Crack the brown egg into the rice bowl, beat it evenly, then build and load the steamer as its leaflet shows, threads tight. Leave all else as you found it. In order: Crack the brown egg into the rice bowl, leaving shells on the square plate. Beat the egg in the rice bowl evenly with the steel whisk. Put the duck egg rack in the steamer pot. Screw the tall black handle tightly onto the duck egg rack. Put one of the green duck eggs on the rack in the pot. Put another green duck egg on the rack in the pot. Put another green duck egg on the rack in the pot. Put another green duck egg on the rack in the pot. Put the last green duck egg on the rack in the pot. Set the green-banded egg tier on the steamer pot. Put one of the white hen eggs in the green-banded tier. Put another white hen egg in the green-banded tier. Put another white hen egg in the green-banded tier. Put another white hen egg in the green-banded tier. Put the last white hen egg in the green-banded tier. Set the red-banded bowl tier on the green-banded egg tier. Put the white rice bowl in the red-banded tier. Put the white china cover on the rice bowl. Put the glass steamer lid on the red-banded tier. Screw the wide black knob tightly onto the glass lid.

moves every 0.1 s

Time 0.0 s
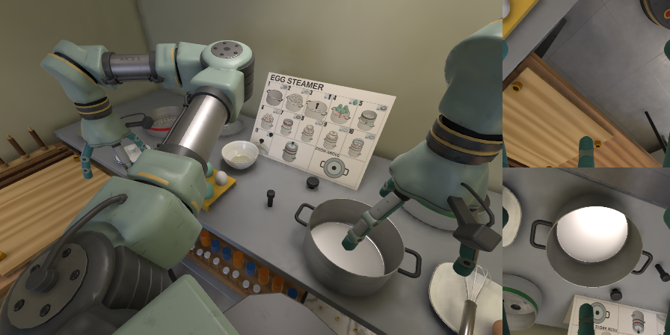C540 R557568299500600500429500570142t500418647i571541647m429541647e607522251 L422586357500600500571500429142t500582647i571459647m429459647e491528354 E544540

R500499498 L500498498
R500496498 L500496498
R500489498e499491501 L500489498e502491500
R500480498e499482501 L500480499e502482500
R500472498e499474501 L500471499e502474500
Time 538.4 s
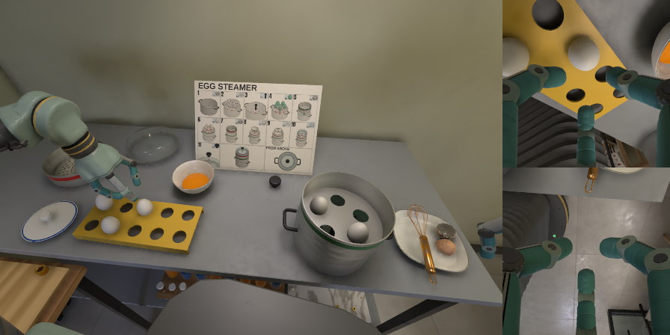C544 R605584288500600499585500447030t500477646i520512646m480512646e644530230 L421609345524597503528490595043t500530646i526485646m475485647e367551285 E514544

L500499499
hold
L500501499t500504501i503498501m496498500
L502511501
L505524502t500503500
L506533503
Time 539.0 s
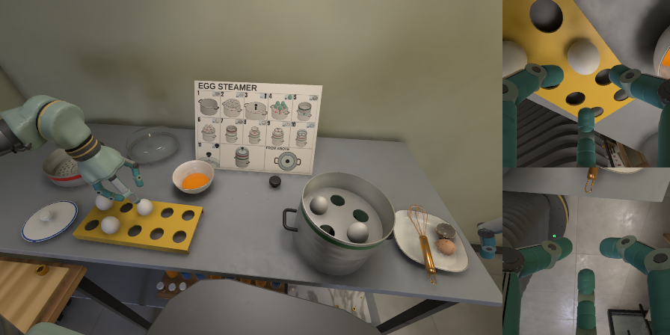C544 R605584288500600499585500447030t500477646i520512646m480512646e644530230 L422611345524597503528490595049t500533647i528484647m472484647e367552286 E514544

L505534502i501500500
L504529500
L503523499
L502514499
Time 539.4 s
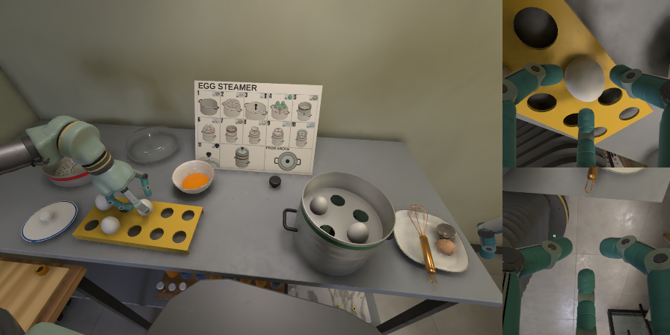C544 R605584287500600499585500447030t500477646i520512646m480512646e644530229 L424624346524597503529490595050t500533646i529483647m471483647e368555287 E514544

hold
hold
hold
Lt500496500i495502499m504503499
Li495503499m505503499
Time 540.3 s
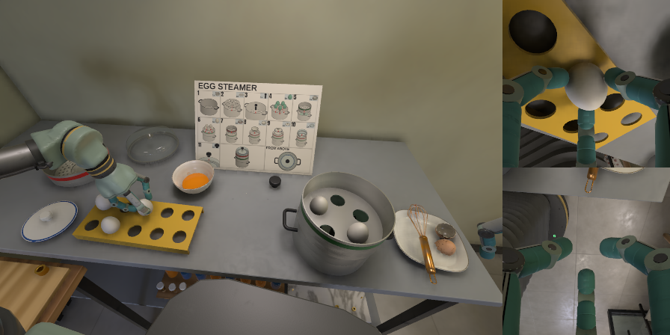C544 R605584288500600499585500447030t500477646i520512646m480512646e644530230 L424626346524597503529490595037t500527646i523487647m477487647e368555288 E514544

Lt500496500i499501500m504502500
Lt500499499i498501499m502501499
Lt500496498i493504497m506504497
Lt500494497i491505496m508505496
Lt500494498m507504497
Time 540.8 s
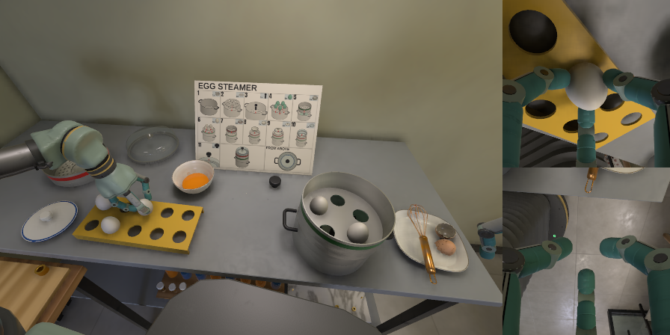C544 R605584288500600499585500447030t500477646i520512646m480512646e644530230 L424626346524597503528490595034t500525646i522487646m479488646e368555288 E514544

Li493504497
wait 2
L500487499
L503475498
L519467496
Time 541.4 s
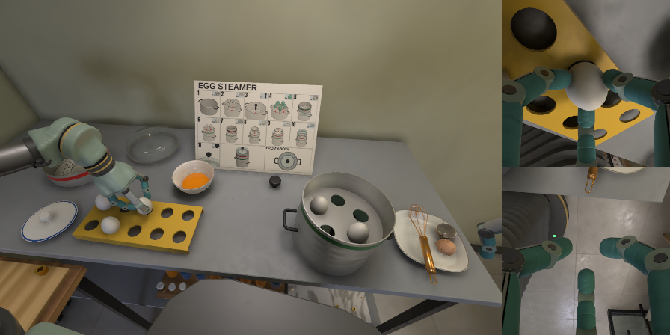C544 R605584287500600499585500447030t500477646i520512646m480512646e644530229 L424623346524597503528490595034t500525646i521488646m479488646e368555287 E514544

L539469494
L556473492
L563475491
L566476490499501500500t500494498i491505497m509505497
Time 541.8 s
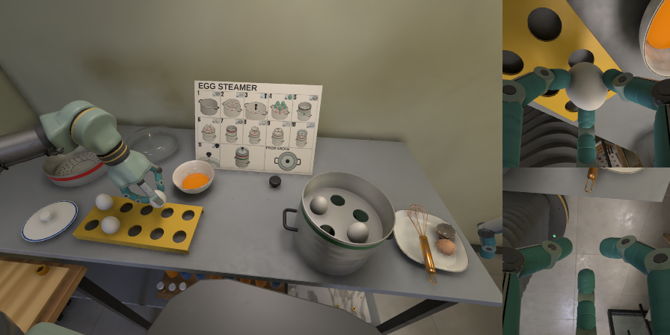C544 R605584288500600499585500447030t500477646i520512646m480512646e644530230 L440613344524597503528490595034t500525646i521488646m479488646e372555295 E514544

L566476490t500493498i490506496m510505496e531498544
L565476491
L565476490
L565476490t500492497
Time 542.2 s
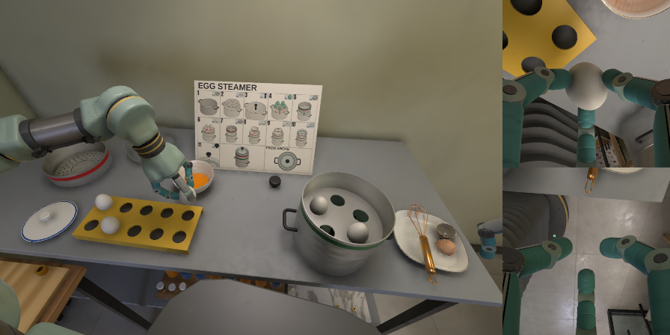C544 R605584287500600499585500447030t500477646i520512646m480512646e644530229 L463605341524597503529490595033t500525646i521488646m479488646e384554311 E514544

L565476490t500494498i491505497m508505497
L565476491t500495498i493504497m507504497
L565476490t500494498i492505497m508504497
L565476490i491505496m509505496
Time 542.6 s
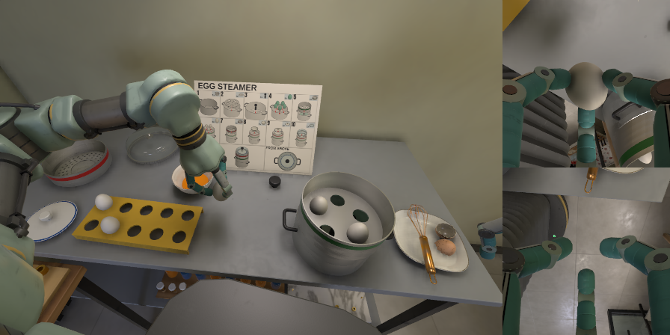C544 R605584287500600499585500447030t500477646i520512646m480512646e644530229 L486597337524597502529490595033t500525646i521488646m479488646e403552325 E514544

L565476491t500492497i489506495m510505495
L564476491
L564477491t500494498i491505497m508504497
L564477490501501499500t500495498i493504497m506503498
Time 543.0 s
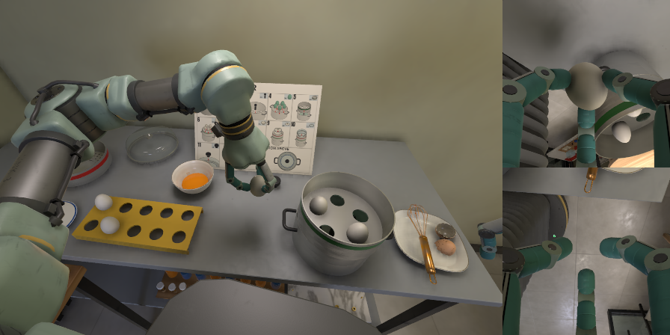C544 R605584287500600499585500447030t500477646i520512646m480512646e644530229 L508589334524597502529490595033t500525646i521488646m479488646e425547335 E514544

L565478490
L565481490
L566486490t500494498i492504497m508504497
L566491490t500493498i490505496m509505497
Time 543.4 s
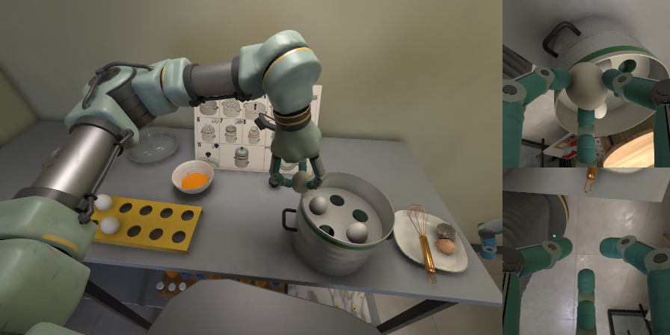C544 R605584287500600499585500447030t500477646i520512646m480512646e643530229 L532583331524597503530490595033t500525646i521488646m479488646e449541338 E514544

L567495490t500492497i489506495m510506496
L567497491
L566499491
L557503491
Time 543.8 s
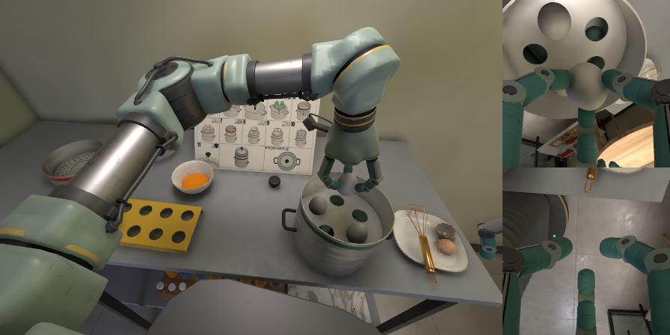C544 R604584287500600499585500447030t500477646i520512646m480512646e643530229 L555582328524597503530490595033t500525646i521488646m479488646e472539335 E514544

L544507492
L525507495
hold
Lt500496498i493504497m507503497
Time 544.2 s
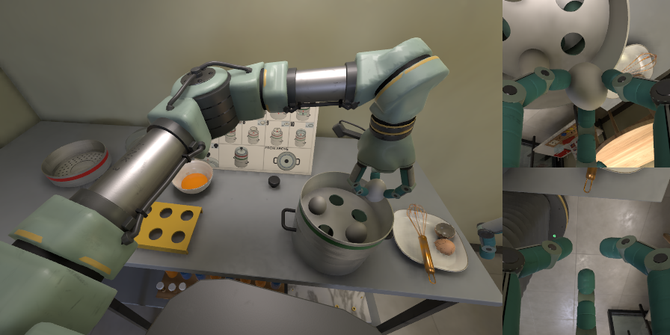C544 R604584287500600500585500447030t500477646i520512646m480512646e643530230 L567584326524597503530490595033t500525646i521488646m479488646e483539331 E514544

hold
hold
hold
hold
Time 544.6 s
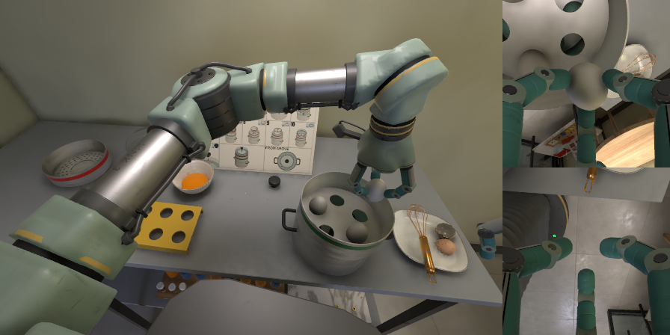C544 R604584287500600499585500447030t500477646i520512646m480512646e643530229 L567584326525597503530490595033t500525646i521488646m479488646e484540331 E514544

hold
L498499499
hold
hold
L498498499
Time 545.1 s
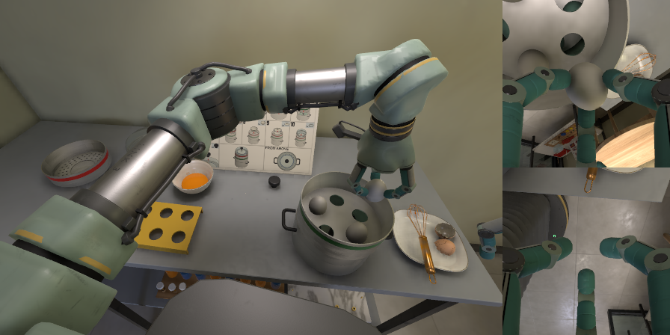C544 R604584287500600499585500447030t500477646i520512646m480512646e643530229 L567585326525597503530490595033t500525646i521488646m479488646e483540331 E514544

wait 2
L499503499502504501500
L499508499504507501500
L499516498506508501500
L499521498505507501500
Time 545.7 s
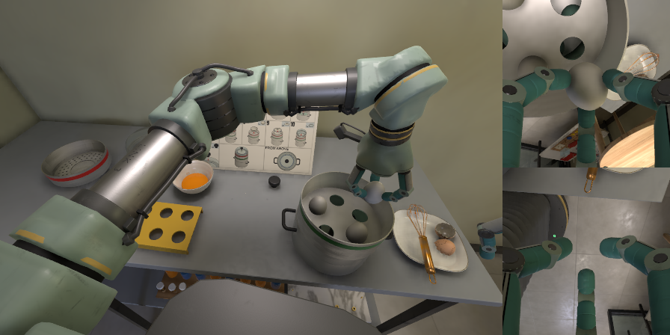C544 R604584287500600499585500447030t500477646i520512646m480512646e643530229 L567586326524597504535487593033t500525646i521488646m479488646e484540331 E514544

L499527498
L499529499
L498528499
L498524499
